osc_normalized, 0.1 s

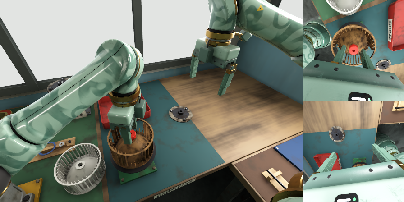R 409 -394 1101, 0 0 -100, -100 0 0, 110. L 414 -123 1014, 0 0 -100, 77 -64 0, 46. Base. Camera 158 -43 1340, 67 -39 -63, -50 -86 0

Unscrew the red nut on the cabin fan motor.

[0.000, 0.000, 0.000, 0.000, 0.000, 0.000, -1.00, 0.003, -0.001, -0.010, 0.000, 0.000, 0.000, 0.17, 0.000, 0.000, 0.000]
